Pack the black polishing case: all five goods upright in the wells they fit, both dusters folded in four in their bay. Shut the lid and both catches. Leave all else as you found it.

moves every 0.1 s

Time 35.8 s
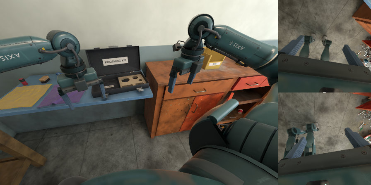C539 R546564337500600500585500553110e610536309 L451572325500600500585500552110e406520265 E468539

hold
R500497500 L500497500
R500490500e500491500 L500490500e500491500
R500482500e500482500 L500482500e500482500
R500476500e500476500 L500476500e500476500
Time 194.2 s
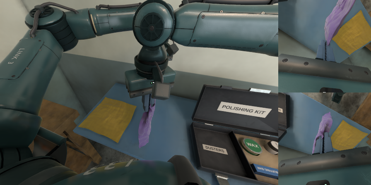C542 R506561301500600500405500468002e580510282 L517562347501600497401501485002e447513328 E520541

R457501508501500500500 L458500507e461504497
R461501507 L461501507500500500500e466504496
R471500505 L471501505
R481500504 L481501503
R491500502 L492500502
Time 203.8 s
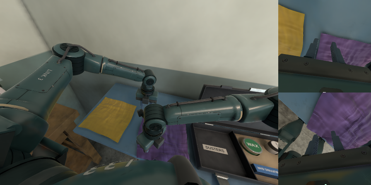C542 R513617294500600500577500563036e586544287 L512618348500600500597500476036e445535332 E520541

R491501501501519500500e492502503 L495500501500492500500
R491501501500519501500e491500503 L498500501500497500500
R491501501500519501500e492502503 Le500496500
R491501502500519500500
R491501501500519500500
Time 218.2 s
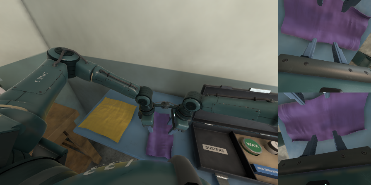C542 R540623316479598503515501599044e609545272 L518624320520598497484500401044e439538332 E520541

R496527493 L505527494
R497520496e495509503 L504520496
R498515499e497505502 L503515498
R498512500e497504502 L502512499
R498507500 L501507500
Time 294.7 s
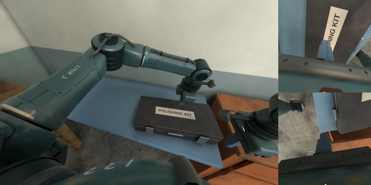C542 R580594287501600508520492598000e632528230 L554596339504598518479518404000e478526326 E520541

L471487489492501503500
L480492493494501502500
L490496496
hold
hold
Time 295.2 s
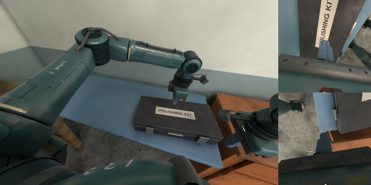C542 R580594287501600508521492598000e632528230 L545592335502600509478509403000e470524328 E520541

hold
hold
hold
R499500499 L499501498
hold
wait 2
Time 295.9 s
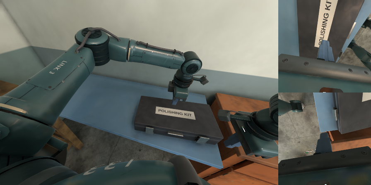C542 R580594286502600508520492598000e632528230 L544592335501600509478509403000e469524328 E520541

R500501500500500500540 L500500500500500500540
R500501499500500500540 L500500500500500500540
R500500499500500500540 L500500500500500500540
R500500500500500500540 L500501500500500500540
R500500500500500500540 L500501500500500500540
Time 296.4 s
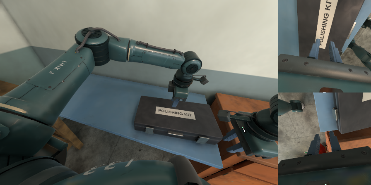C542 R580594286502600508520492598031e632528230 L544592335501600509478509403031e469524328 E520541

R500500500500500500533 L500501500500500500534
L500500500
hold
hold
hold
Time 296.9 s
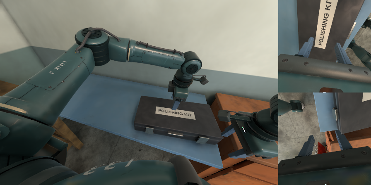C542 R580594286502600508520492598060e632528230 L544592335501600509478509403060e469524328 E520541

hold
hold
hold
hold
hold
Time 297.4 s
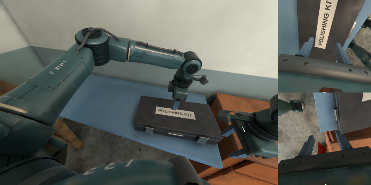C542 R580594286502600508520492598060e632528230 L544592335501600509478509403060e469524328 E520541

hold
hold
hold
hold
hold
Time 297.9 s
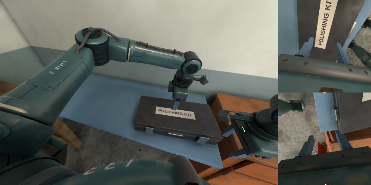C542 R580594286502600508520492598060e632528230 L544592335501600509478509403060e469524328 E520541

done
